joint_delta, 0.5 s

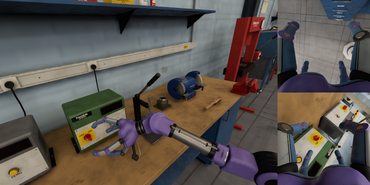R joints 36 -1 71 49 -52 -13, 900 -137 149, 84 42 -34, 37 0 93, 139, tips 0 -80 179, 79 0 179, 0 79 179, -79 0 179. L joints 17 126 130 -95 80 -48, 465 414 379, 39 14 -91, 46 -89 6, 195, tips 0 110 179, 110 0 179, 0 -110 179, -110 0 179. Camera 507 169 589, 46 -79 -41, -88 -47 -8

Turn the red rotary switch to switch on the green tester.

R594459296495696458501t500500500i500500500m500500500r500500500 L500499500500500500500
